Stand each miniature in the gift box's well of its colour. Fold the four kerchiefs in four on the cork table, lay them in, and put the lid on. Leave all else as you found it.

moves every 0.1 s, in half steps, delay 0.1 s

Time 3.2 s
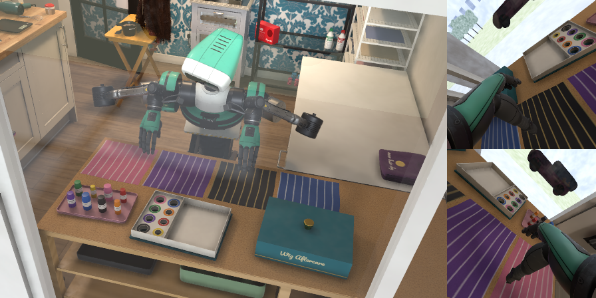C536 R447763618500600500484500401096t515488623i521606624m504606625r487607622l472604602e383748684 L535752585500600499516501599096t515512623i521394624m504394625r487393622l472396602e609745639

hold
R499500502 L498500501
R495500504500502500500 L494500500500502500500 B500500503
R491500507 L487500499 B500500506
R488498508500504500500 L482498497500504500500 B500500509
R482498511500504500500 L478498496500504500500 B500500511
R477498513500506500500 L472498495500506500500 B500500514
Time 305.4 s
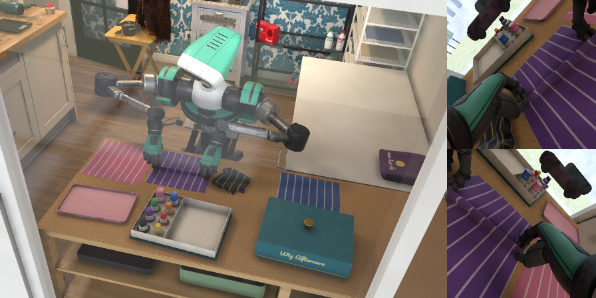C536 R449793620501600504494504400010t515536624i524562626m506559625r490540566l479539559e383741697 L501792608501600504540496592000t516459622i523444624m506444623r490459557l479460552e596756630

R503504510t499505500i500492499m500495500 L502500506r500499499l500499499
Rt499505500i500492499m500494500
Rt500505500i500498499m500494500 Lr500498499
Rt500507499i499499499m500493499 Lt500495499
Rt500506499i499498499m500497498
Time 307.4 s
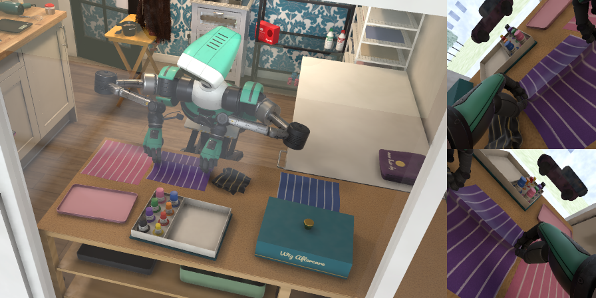C536 R449785620500600501494501400000t516542625i524553626m506551626r490541557l478542551e383739699 L501784608501600501540499592000t516458622i523445625m506446624r490457556l478459551e595754630

R500488500498500501500r499501499 L502490499498500501500
Rr500502499
hold
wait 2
R498490494 L498490494
R496480487 L496480487
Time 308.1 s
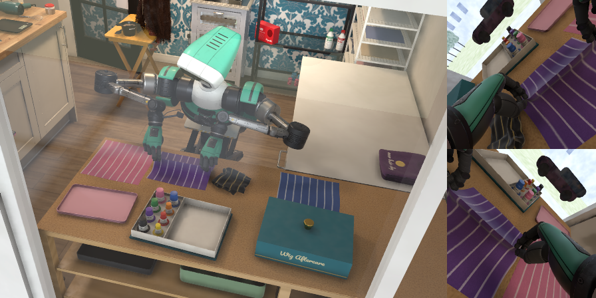C536 R449783620500600500494500400000t516542625i524553626m506551626r490543556l478542551e383738699 L501782608500600500540500592000t516458622i523445625m506446624r490457556l478459551e595753630

R494468479 L494468479
R493462473 L493462473
R493458469 L493460469
R493460467e510480485 L493462467
R492462465498500501500 L492464463
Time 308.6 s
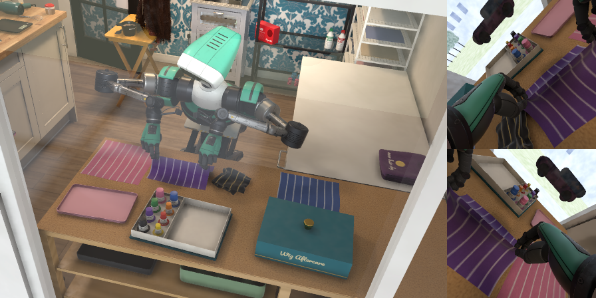C536 R448776615500600500494500400000t516542625i524553626m506551626r490543556l478542551e384736696 L499775602500600500540500592000t516458622i523445625m506446624r490457556l478459551e592751628

R489466461 L491466461498500501500
R489470460496500501500 L491472459496500501500
R488472458496500501500 L490472457
R490474457496500501500 L490474457496500501500e486486494
R490474457496500501500 L490474457496500501500
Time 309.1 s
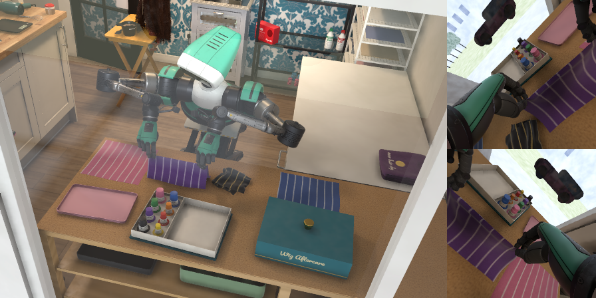C536 R445767605500600499494499400000t516542625i524553626m506551626r490543556l478542551e387733692 L497767592500600499540501592000t516458622i523445625m506446624r490457556l478459551e588748626

R490476455496500501500 L490476457496500501500
R488476456496500501500 L490476457496500501500
R489478460496500501500e516490483 L491478461496500501500
R491480467e513490486 L492480465496500501500
R493484475e509494489 L495484474
